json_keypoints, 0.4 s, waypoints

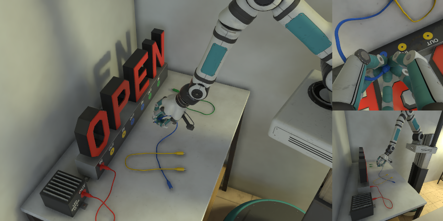R 583 244 137, 55 24 -80, 69 41 60, 8, tips 0 -14 143, 12 -4 142, 7 9 142, -7 9 142, -12 -3 143. Base. Camera -34 977 1117, 44 -56 -70, -78 -62 0
{"arm": {"points": [516.5, 215.3, 233.2, 573.2, 238.3, 129.0, 592.5, 249.7, 145.8], "thumb": [0.0, -13.8, 143.2], "index": [11.5, -3.9, 142.1], "middle": [6.8, 9.1, 141.9], "ring": [-6.5, 8.7, 141.6], "little": [-12.1, -3.5, 142.9]}, "base": [0.0, 0.0, 0.000]}

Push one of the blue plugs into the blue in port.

{"arm": {"points": [532.0, 142.4, 192.6, 612.8, 181.5, 112.3, 626.1, 180.5, 127.8], "thumb": [0.0, -2.7, 136.8], "index": [-4.5, 1.1, 131.1], "middle": [-0.7, -2.0, 132.9], "ring": [2.0, -4.4, 130.4], "little": [3.5, 1.1, 132.8]}, "base": [0.2, 0.1, 0.000]}
